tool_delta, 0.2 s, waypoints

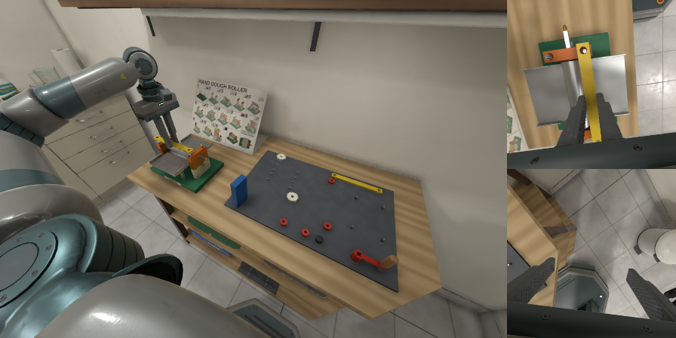R 560 361 10, 0 100 0, 29 0 -96, 128. L -311 375 533, 0 100 0, -48 0 -88, 19. Base. Head 29 44. Camera 546, 0 70 72, 100 0 0

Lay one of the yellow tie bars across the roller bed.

R501501500500500500500 L500501512500500500481 B500500500 E500500
